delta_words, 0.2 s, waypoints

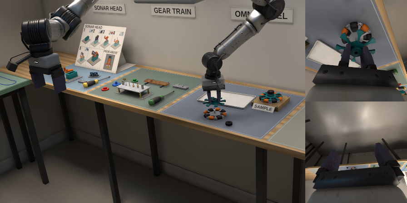R -371 396 1135, 0 100 0, -79 0 62, 94. L 198 695 1583, 0 100 0, -100 0 1, 29. Base. Camera 1600, -4 39 92, 99 11 0

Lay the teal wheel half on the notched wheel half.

R right 0 L down 7 cw 1 close 6 B500500500
